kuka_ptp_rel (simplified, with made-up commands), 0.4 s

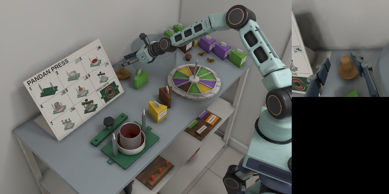R joints 45 61 38 83 -4 -5 143, 797 -193 970, 82 4 -57, 5 -100 -1, 60. Torso joints 408. Base. Camera 125 907 1941, 32 -65 -69, -89 -45 0

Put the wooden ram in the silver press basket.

PTP_REL {A1 -1.03, A2 3.30, A3 -0.88, A4 -3.30, A5 -0.02, A6 -0.76, A7 -0.93}
